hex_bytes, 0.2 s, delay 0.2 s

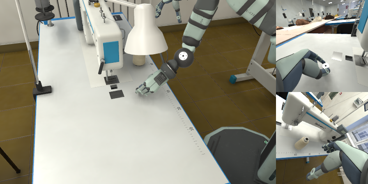R 130 377 899, 0 100 0, -87 0 49, 81, tips 13 -10 103, 18 89 104, 3 90 105, -11 90 102. L 16 562 667, -58 76 30, 46 0 89, 8, tips 13 -24 104, 13 -53 105, 6 -37 55, -9 -35 49. Camera 592, 1 65 76, 100 -2 0

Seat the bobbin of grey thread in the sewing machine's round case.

8008008008008008000008008008008008008008008008008008008009107A890A7477FB8D8FFF8047EA7FA8028137FB8008008008007FA7F2
